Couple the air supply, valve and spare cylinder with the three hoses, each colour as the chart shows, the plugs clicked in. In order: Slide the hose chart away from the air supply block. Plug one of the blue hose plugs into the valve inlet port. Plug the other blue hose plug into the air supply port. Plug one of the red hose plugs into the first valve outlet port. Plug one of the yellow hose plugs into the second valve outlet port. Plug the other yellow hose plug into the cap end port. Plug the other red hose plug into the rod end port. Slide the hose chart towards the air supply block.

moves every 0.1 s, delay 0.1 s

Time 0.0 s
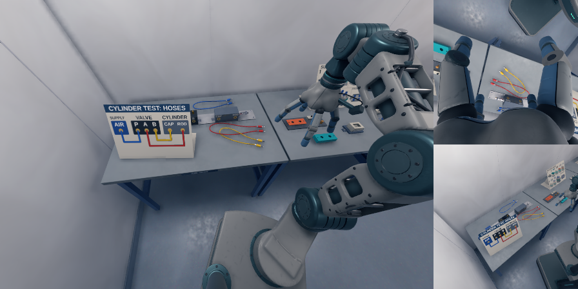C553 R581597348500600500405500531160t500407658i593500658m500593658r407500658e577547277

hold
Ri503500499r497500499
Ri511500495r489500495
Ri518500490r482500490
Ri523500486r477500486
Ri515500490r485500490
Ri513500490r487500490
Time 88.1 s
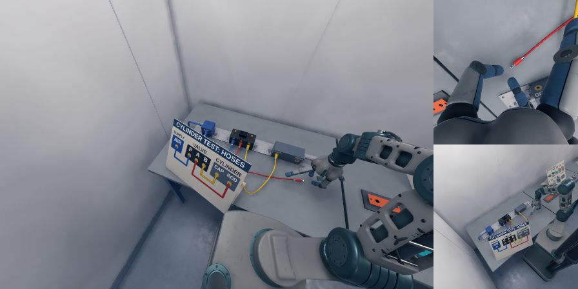C553 R615662322499600500513500599019t500481657i624500638m500519657r376500638e596552270

hold
hold
hold
hold
hold
R494511504500499500500
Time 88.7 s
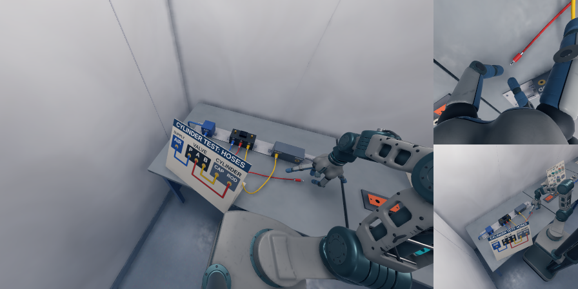C553 R616662323500600500521500598019t500481657i624500638m500519657r376500638e596552271

R487523509500498500500
R482533513500497500500
R482536513501497500500
R488534508e502515524
R494527503
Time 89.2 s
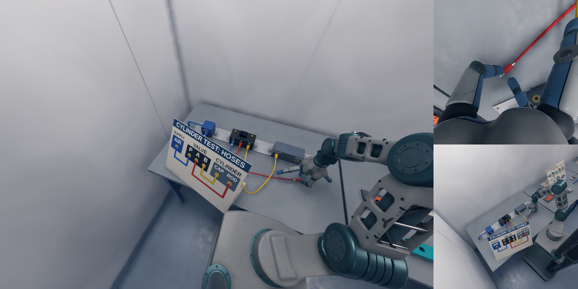C553 R609676328500600500518500598019t500481657i624500638m500519657r376500638e597556281

R499516500
R500507500
hold
Rt500500501
Rm500501501
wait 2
Rt500504500m500496500
Rm500495500
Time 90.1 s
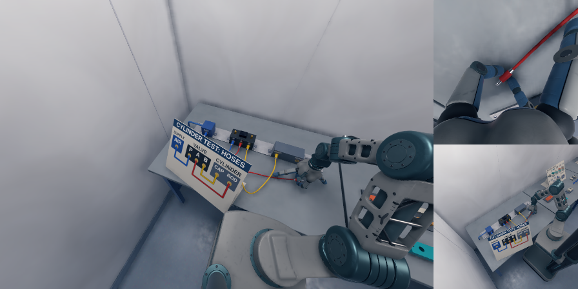C553 R608682329500600500518500598018t500481657i624500638m500519657r376500638e597559286

Rt500505500
Rt500499500m500499500
R500503500t500510494i497500503m500484491r501500501
Rt500521487i495500505m500468478r504500504
Rt500528480i493500506m500459466r507500506
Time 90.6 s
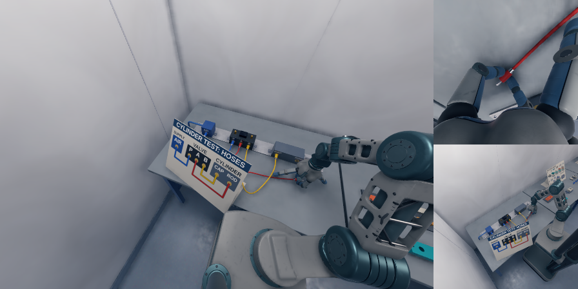C553 R608682329500600501518499598011t500485657i624500638m500515657r376500639e597559286

Rt500527481i493500506m500461467r508500506
Rt500526482i493500505m500461468r507500506
Ri493500505r507500505
Ri493500505r507500505
Ri493500505r507500505
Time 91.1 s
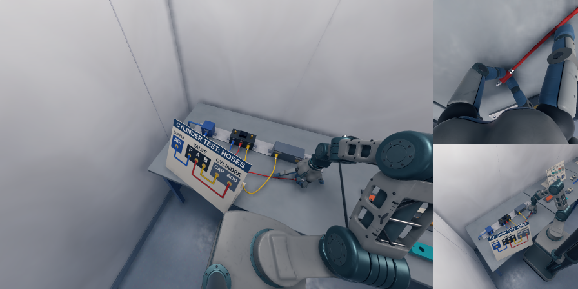C553 R608682329500600501518499598008t500487655i614500647m500514656r386500647e597560286

Ri493500505r507500505
Rt500524485i507500494r493500494
Rr493500495
Ri509500493r493500494
Ri513500489r490500492
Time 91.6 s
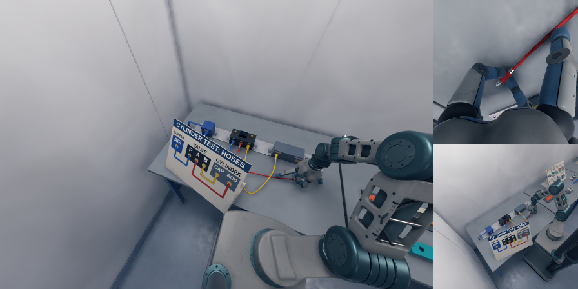C553 R608682329500600501518499598008t500487656i613500647m500513656r387500647e597560286

Rr490500492
Rr490500491
hold
hold
hold
